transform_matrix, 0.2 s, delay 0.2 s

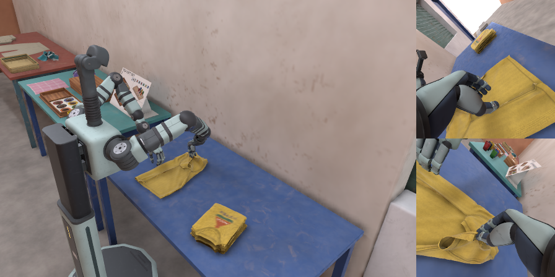R 535 -87 103, -12 -7 -99, 18 98 -10, 0, tips 13 34 105, 19 42 106, 3 40 106, -11 39 102. L 351 -2 96, -10 -9 -99, -20 98 -7, 27, tips 13 -19 105, 17 -58 105, 3 -59 105, -10 -59 102. Base. Camera -481 -1304 1151, 59 63 -51, 74 -68 2
right matrix: -0.975 0.183 -0.124 0.535 0.193 0.978 -0.074 -0.087 0.108 -0.096 -0.990 0.103; gripper: 0.000; thumb: 0.013 0.034 0.105; index: 0.019 0.042 0.106; middle: 0.003 0.040 0.106; ring: -0.011 0.039 0.102
left matrix: -0.975 -0.197 -0.098 0.351 -0.189 0.978 -0.088 -0.002 0.113 -0.068 -0.991 0.096; gripper: 0.027; thumb: 0.013 -0.019 0.105; index: 0.017 -0.058 0.105; middle: 0.003 -0.059 0.105; ring: -0.010 -0.059 0.102
base: 0.000 0.000 0.000

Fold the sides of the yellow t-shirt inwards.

right matrix: -0.975 0.184 -0.124 0.535 0.193 0.978 -0.073 -0.087 0.108 -0.095 -0.990 0.103; thumb: 0.020 0.074 0.078; index: 0.014 0.016 0.089; middle: 0.005 0.027 0.098
left matrix: -0.980 -0.172 -0.103 0.303 -0.162 0.982 -0.098 -0.067 0.118 -0.080 -0.990 0.087; gripper: 0.026; thumb: 0.013 -0.020 0.105; index: 0.017 -0.058 0.106; middle: 0.003 -0.058 0.105
